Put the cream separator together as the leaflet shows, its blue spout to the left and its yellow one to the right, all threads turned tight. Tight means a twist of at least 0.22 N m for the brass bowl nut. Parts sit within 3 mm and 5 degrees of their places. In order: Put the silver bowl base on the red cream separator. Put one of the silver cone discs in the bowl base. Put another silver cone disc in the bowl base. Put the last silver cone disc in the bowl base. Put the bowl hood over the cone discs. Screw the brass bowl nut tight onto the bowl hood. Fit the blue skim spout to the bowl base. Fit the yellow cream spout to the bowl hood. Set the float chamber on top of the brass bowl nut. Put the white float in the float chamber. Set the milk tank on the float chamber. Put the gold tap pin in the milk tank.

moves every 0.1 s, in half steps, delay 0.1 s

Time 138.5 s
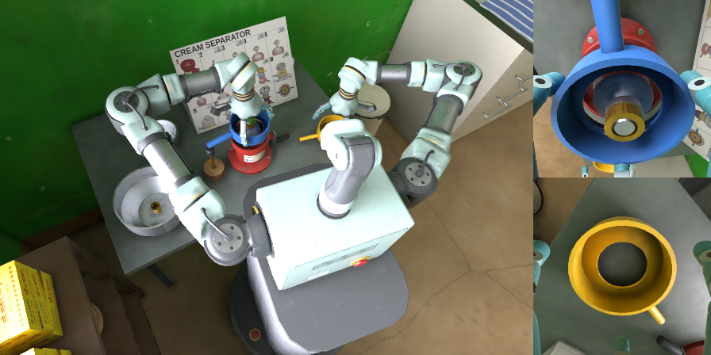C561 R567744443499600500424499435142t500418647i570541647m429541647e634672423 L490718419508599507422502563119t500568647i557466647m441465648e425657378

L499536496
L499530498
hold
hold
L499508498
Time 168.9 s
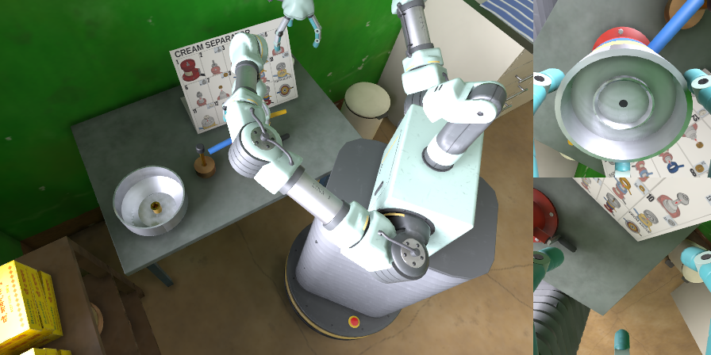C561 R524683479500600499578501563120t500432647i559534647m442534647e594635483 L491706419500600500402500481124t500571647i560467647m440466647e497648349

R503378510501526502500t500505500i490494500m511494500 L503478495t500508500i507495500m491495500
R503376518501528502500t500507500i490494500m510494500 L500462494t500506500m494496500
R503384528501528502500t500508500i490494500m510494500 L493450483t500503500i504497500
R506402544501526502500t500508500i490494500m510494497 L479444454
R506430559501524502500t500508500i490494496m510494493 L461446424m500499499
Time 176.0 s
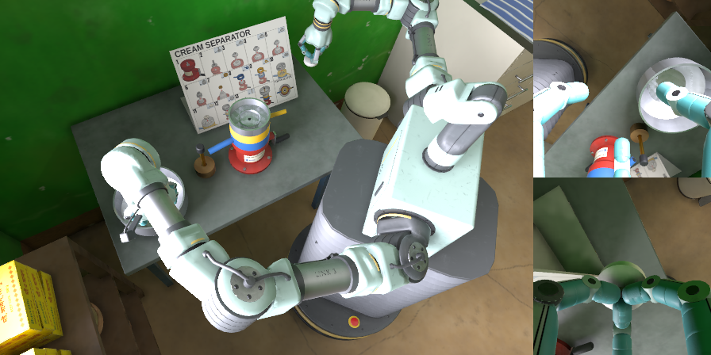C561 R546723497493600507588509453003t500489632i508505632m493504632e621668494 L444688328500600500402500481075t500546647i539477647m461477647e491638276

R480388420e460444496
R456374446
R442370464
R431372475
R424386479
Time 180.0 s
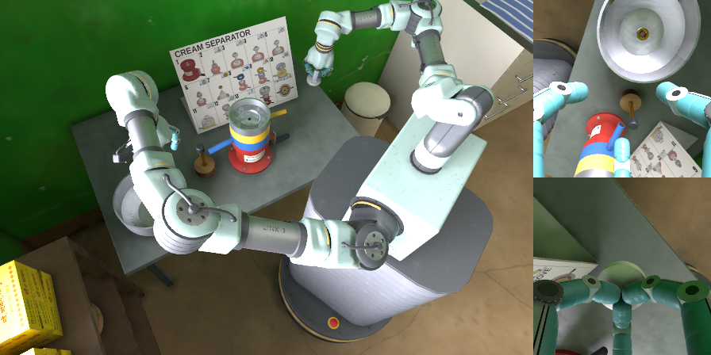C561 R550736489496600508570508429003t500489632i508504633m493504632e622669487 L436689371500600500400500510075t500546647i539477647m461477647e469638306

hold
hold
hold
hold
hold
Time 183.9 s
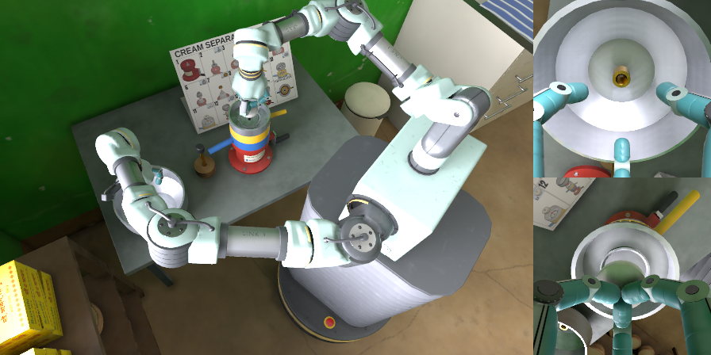C561 R490697419496600508568509427003t500489632i508504632m493504632e554644450 L417729364500600501401500513075t500546647i539477647m461477647e459662307

hold
hold
hold
R504508499499500498500
R506518498
R505528496497500497500
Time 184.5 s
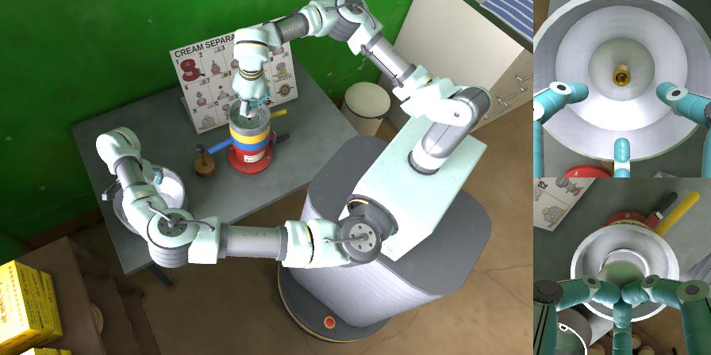C561 R490698419496600508568508427003t500489632i508504632m493504632e554644450 L417729365500600501401500513075t500546647i539477647m461477647e459662307

R505532496497500497500
R504530499
R504526499
R504522499
R504516499
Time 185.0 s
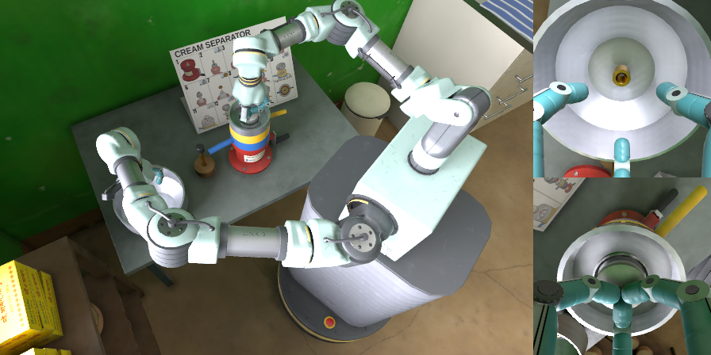C561 R491704419498600506568506427003t500489632i508504632m493504632e553648451 L417729365500600501401500513075t500546647i539477647m461477647e459662307

Ri491496493m506495495
hold
hold
hold
Rt500503498i496498497m503497498 L504510499t500495496i496503495m504503495
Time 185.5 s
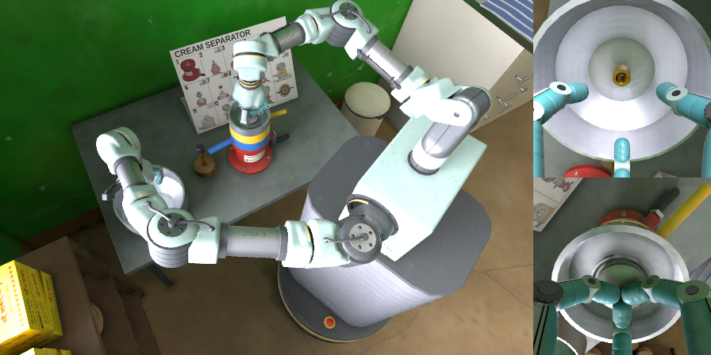C561 R491706419498600507568506427003t500489632i508504632m493504632e552650451 L417729365500600501401500513075t500546647i539477647m461477647e459662307

Rt500501500i499500500m501500500 L504528499
Rt500498500i501501500m499501500 L503554497t500494495i495503494m505503494
R502496501t500497500i503502500m497502500 L502572499t500495494i496502494m504502494
R502490501t500495500i504502500m496502500 L504588499t500495494i496502494m504502494
R506484500t500493500i508504500m492505500 L502594499t500496495i496502494m504502494
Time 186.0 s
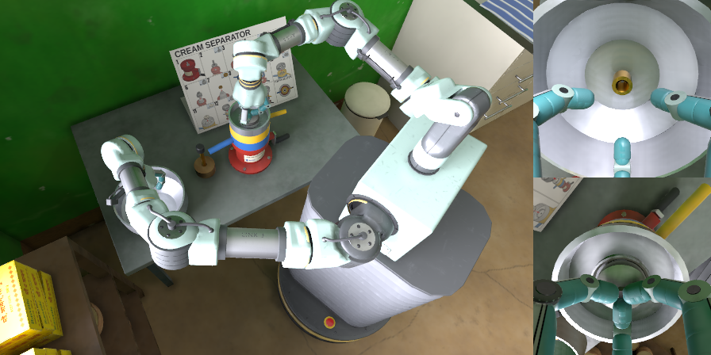C561 R491706419498600506568506427007t500487632i509505632m491505632e552650451 L417738364500600500401500513059t500537640i532482639m468482639e458666307

R518474504t500495500i506504500m493504500 L504590499500500500500t500498497i496502495m504502495
R534466510 L504578499t500499498i496502496m504502496
R562458523498500499500 L504558501t500499498i496502498m504502498
R590456534496500499500 L504540501t500498497i496502499m504502499
R613452544496500499500 L504520501t500496498i496503500m504503500
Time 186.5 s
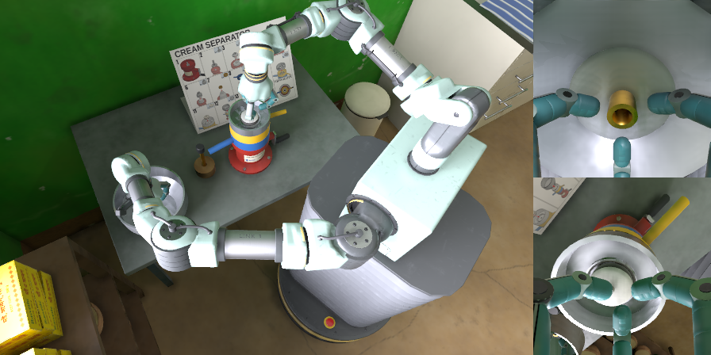C561 R498700422499600506568505427021t500481632i516509632m484510633e559646456 L417755364501600500401501513046t500534634i526485633m474485633e457677309

R625452547496500499500 L504508501t500496499i496503500m504503500
R629452548495500497500 Lt500496499i496503500m504503500
R629454548495500497500 Li496502500m504502500
R629456548495500497500 Lt500498500i496502500m504502500
R629462548495500497500 Lt500494500i496502500m504502500
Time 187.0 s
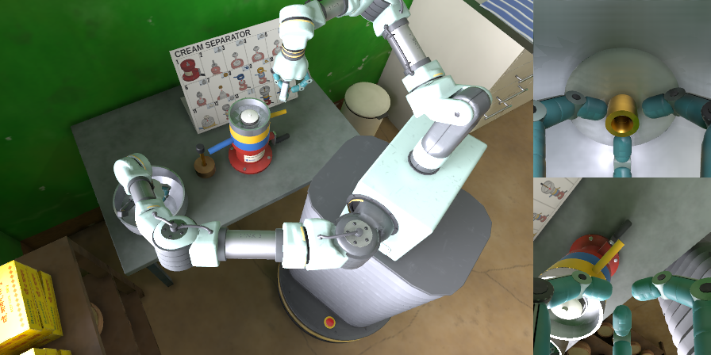C561 R520692431499600503568503427022t500481632i516509632m484510633e576642467 L417757364500600500401500513035t500529632i520488633m479488633e457678309

R620472544495500497500 Li496502500m504502500
R606482540495500497500 Lt500495500i498501500m504502500
R576496527 Lt500496500i500500499m500499500
R546506517 L502496499t500496500i500500499m499499499
R522508506 L502488499t500498498i495503497m505503497
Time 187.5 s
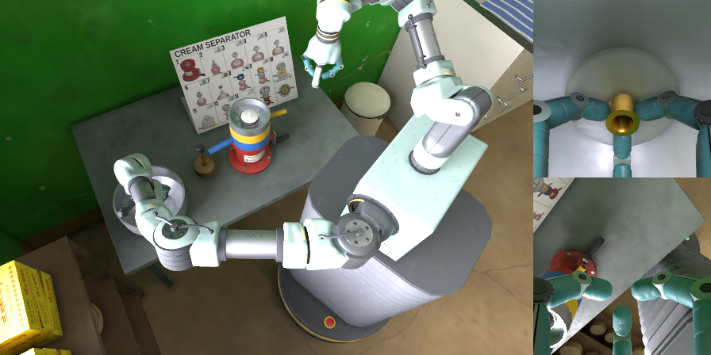C561 R541688439500600500568500427022t500481632i516509632m484510633e598641476 L417757365500600500401500513027t500522633i519489633m482489633e457678309

L502476499t500492494i486508491m514508491
R506500498500500500500 L504448501t500490492i483510488m517510488
R504498499 L507418502t500489493i483510488m516509489
L512388505t500487492i482510486m518510487
L517368508t500486491i480512484m520511485
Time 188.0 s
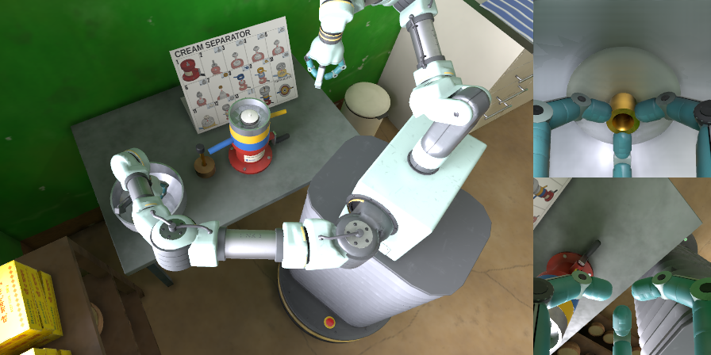C561 R542689439500600500568500427022t500481632i516509632m484510633e601642477 L417749365500600500401500513024t500521632i517490632m484491632e457674309

L525360516t500485490i479512483m521511484
L535358522
L546364531
L556368537
L566378546
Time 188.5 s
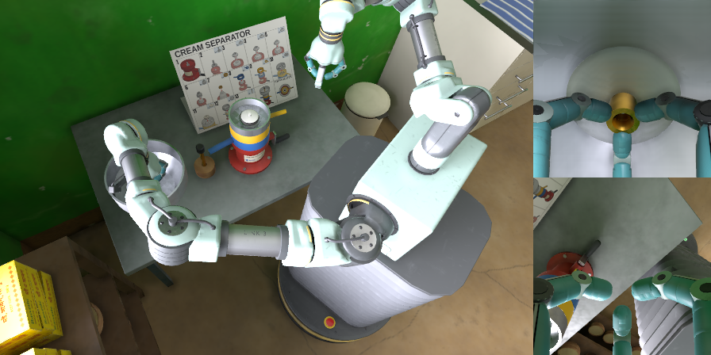C561 R543689439500600500568500427022t500481632i516509632m484510633e601642477 L423723369500600501401500513024t500521632i517490632m484491632e459660307

L576388552
L587400559
L594410564
L600422570
L605432573
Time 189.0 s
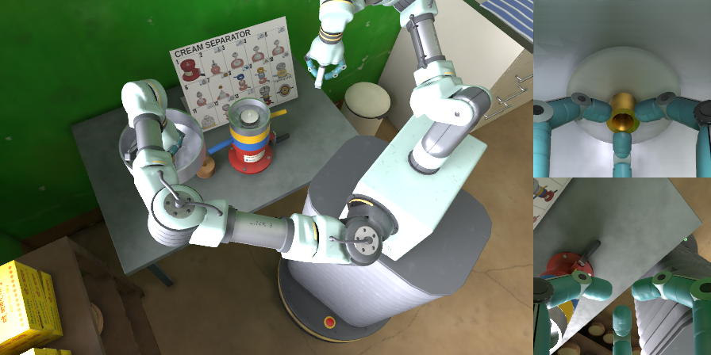C561 R543689440500600500568500427022t500481632i516509632m484510633e601642477 L438703380500600500401500513024t500521632i517490632m484491632e462648313

L610444576
L612454577
L613460579
L615466579
L615470579
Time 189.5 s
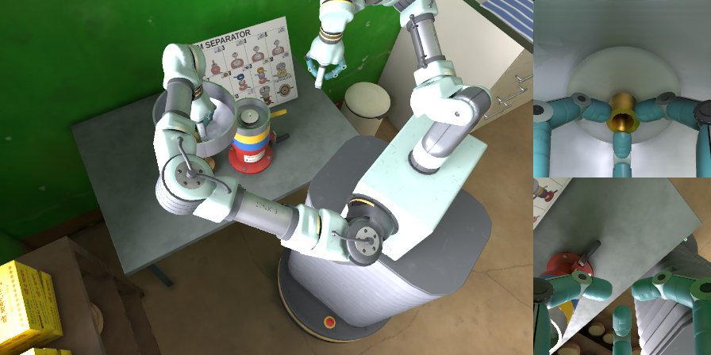C561 R543689440500600500568500427022t500481632i516509632m484510633e601642477 L459693396500600500401500513024t500521632i517490632m484491632e466641325

L615474581500500500500
L615480581
L613490579
L601508568
L583522554
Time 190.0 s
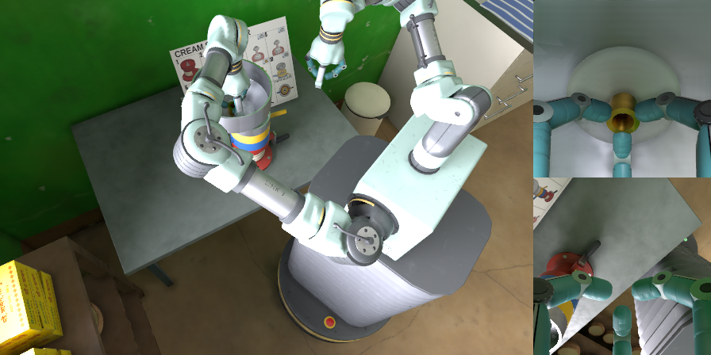C561 R543689440500600500568500427022t500481632i516509632m484510633e601642477 L482690413500600500401500513024t500521632i517490632m484491632e472637342

L555526533
L529522517
L512514505i480513483m521511483
L504504499
hold
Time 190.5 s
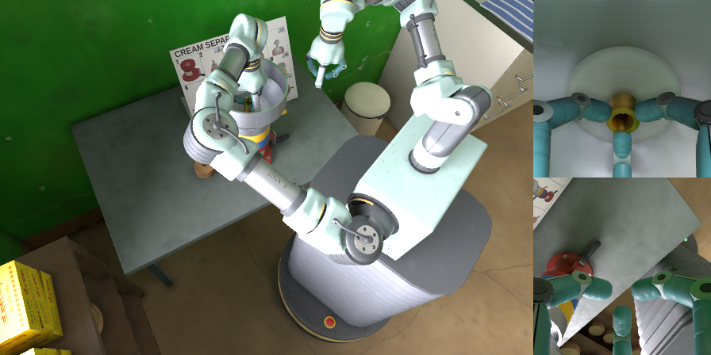C561 R543689440500600500568500427022t500481632i516509632m484510633e601642477 L491695420500600500401500513024t500521632i517491632m484491632e475640351

hold
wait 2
R501498496 L499496496
R498498494 L498496494
hold
hold
